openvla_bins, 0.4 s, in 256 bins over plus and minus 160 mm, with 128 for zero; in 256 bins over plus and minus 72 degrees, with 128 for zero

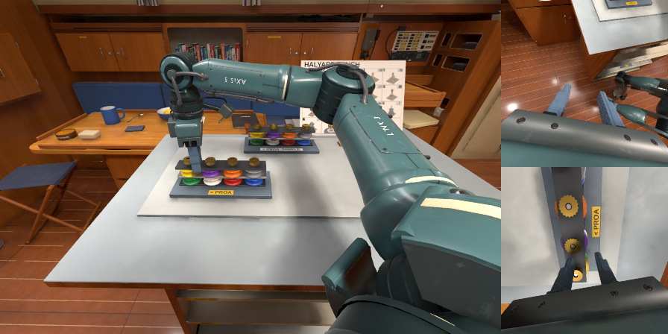R -132 -11 513, 0 83 56, 16 55 -82, 38. L -465 147 134, 28 39 88, 88 26 -39, 50. Base. Head -40 33. Camera 369, 0 -83 -55

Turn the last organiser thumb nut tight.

112 135 117 128 128 128 87 128 128 128 128 128 128 116 128 128 128 128 128
